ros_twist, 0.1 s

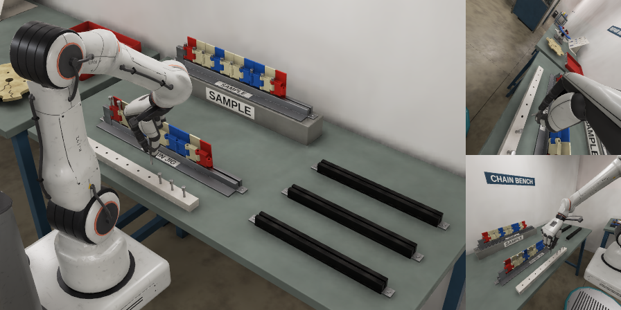R 411 195 110, 12 -1 -99, 11 99 0, 0, tips 21 52 176, 23 80 178, 9 62 96, -14 57 85, -30 58 77. Base. Camera -471 -874 1097, 60 53 -60, 65 -76 -2

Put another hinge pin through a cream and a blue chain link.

twist: {linear: {x: 0.179, y: 0.077, z: 0.069}, angular: {x: -0.01, y: -0.17, z: 0.03}}
gripper: {position: 0.000}
thumb: {thumb_x: 0.000, thumb_y: 0.000, thumb_z: 0.000}
index: {index_x: 0.000, index_y: 0.000, index_z: 0.000}
middle: {middle_x: 0.001, middle_y: 0.002, middle_z: -0.021}
ring: {ring_x: 0.003, ring_y: 0.002, ring_z: -0.023}
little: {little_x: -0.005, little_y: 0.007, little_z: -0.018}
cmd_vel: {linear: {x: 0.000, y: 0.000}, angular: {z: 0.00}}
